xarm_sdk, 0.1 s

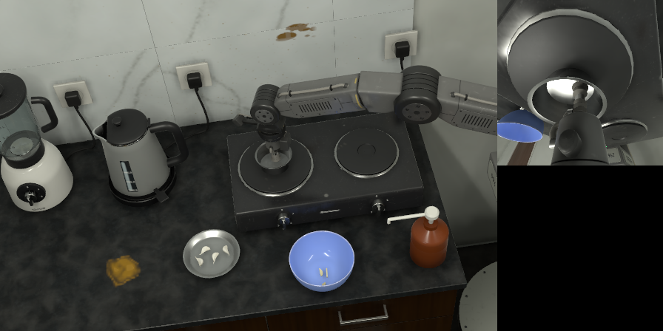R 694 -186 89, 0 0 -100, -34 -94 0, 40. Camera 679 1109 1660, 4 -63 -77, -99 8 -12
arm.set_servo_cartesian([694.1, -185.8, 88.8, 179.9, 0.2, -19.6])
arm.set_gripper_position(850)

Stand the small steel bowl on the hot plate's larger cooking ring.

arm.set_servo_cartesian([693.2, -185.4, 111.8, 179.8, 0.2, -19.6])
